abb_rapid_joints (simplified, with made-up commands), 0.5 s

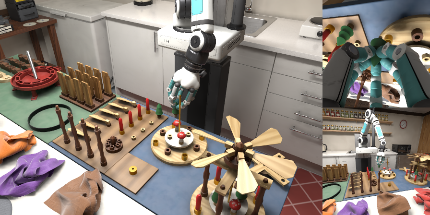R joints -37 21 132 -42 30 49, 441 174 951, 24 -23 -94, 88 46 11, 14, tips 0 -15 147, 13 -4 146, 9 12 147, -9 12 148, -15 -5 146. Torso joints 753. Base. Camera 1142 616 1509, -66 -49 -57, -58 81 -2
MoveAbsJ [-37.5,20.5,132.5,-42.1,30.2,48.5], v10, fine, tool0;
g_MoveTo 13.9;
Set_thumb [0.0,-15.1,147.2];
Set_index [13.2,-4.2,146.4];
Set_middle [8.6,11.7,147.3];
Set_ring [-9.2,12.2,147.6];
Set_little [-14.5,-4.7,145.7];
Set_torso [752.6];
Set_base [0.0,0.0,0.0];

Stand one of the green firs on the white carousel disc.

MoveAbsJ [-45.3,26.6,116.5,-31.5,40.8,44.3], v300, fine, tool0;
g_MoveTo 0.0;
Set_thumb [0.0,-5.1,142.3];
Set_index [1.3,-0.2,139.3];
Set_middle [-0.3,0.8,139.4];
Set_ring [0.8,0.1,138.6];
Set_little [-3.6,-0.8,139.7];
